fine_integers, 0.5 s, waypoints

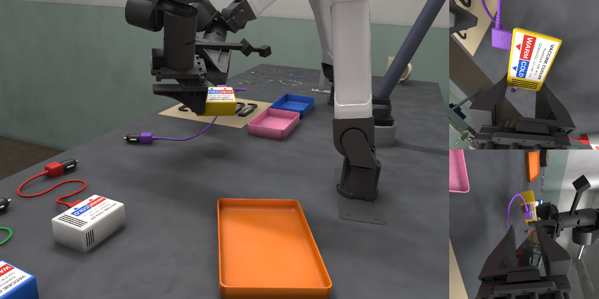R 350 71 131, -8 91 -40, -16 38 91, 41. L 377 185 104, 16 -35 -93, -38 84 -38, 54. Camera 167 963 319, 18 -91 -37, -98 -21 4
35045,7100,13142,-2768,25918,17118,4100,37653,18491,10412,-6286,29382,-5782,5438

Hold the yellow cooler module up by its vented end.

34936,7240,12997,-2757,25959,17153,4107,37836,18426,10446,-6138,29394,-5786,4438
